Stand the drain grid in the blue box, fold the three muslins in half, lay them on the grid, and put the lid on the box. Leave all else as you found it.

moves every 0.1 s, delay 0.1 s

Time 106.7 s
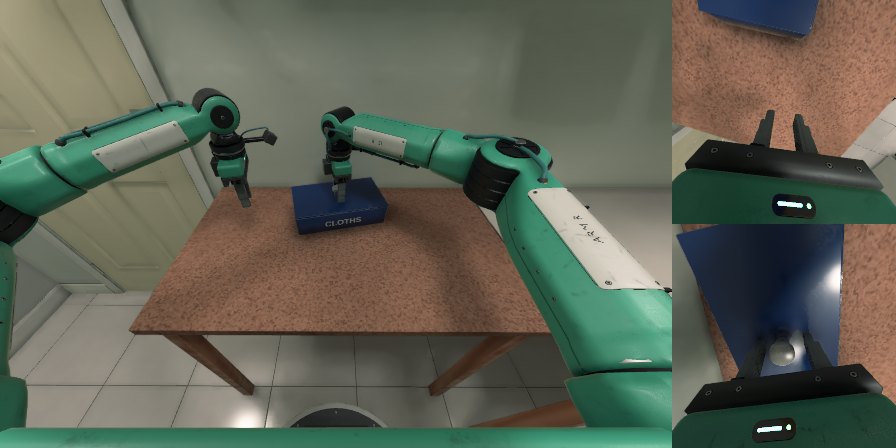C544 R502607395500600499523500403056e571550332 L442593367500600500523500403028e372552307 E500543

R507461495e504479496
R515460492
R527466487
R536476483
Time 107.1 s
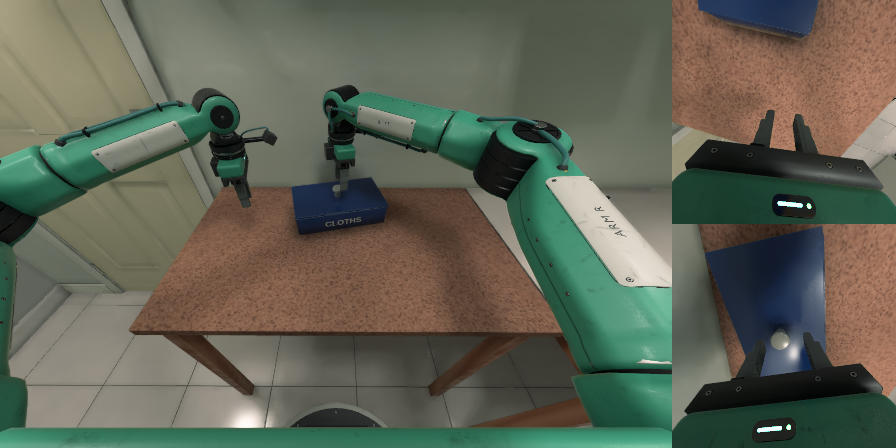C544 R506592393500600500523500403056e578541330 L442593367500600500523500403028e373552307 E500543

R540481481
R540482481
R535484482
R528487485 L500499499
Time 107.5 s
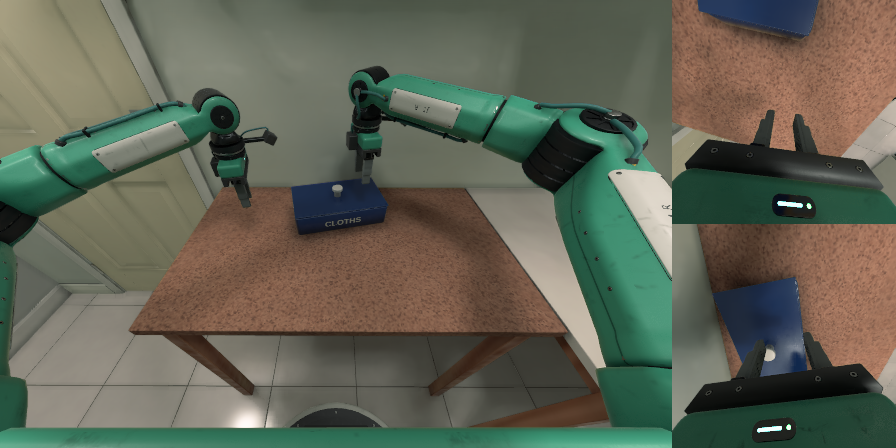C544 R522584386500600500523500403056e595537325 L442593367500600500523500403028e372552307 E500543

R517492491
hold
hold
hold
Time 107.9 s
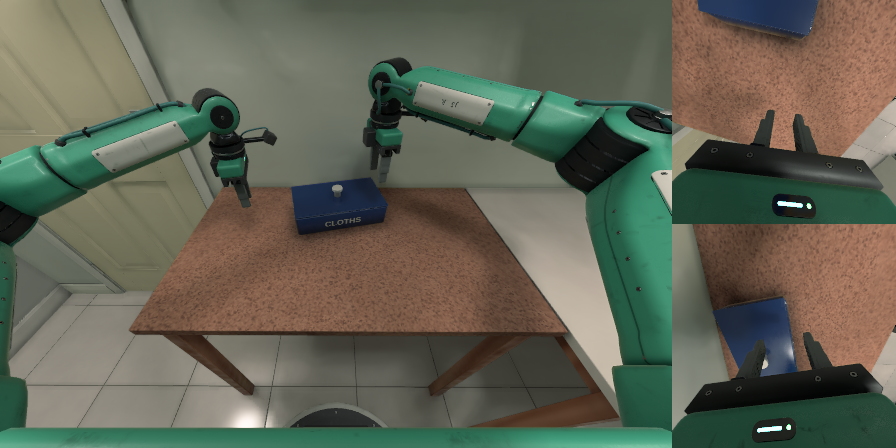C544 R528581383500600500523500403056e599537324 L442593367500600500523500403028e372552307 E500543

hold
hold
hold
hold
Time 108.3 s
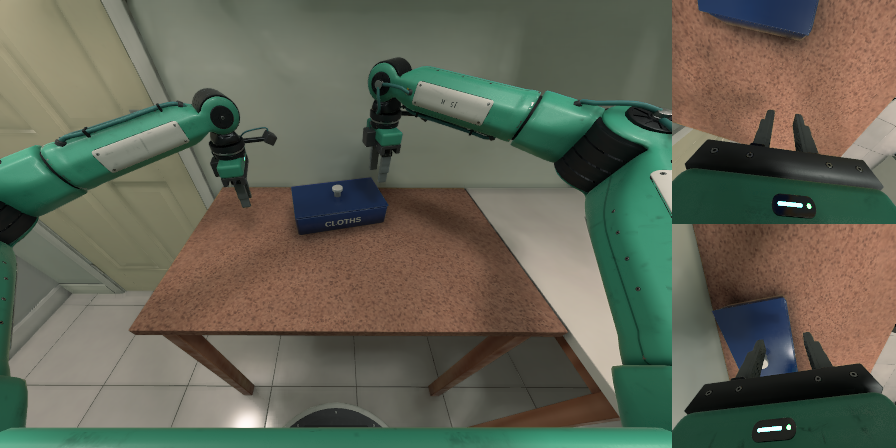C544 R528581383500600500523500403056e599537324 L442593367500600500523500403028e372552307 E500543

hold
hold
hold
hold
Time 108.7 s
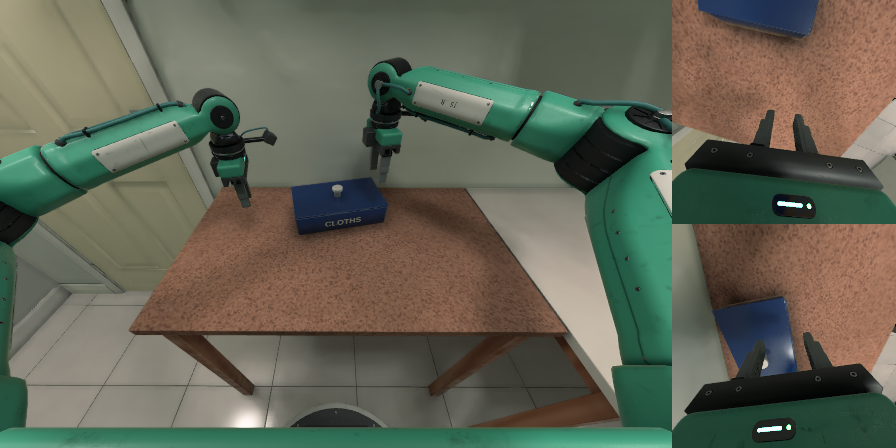C544 R528581383500600500523500403056e599537324 L442593367500600500523500403028e372552307 E500543

done
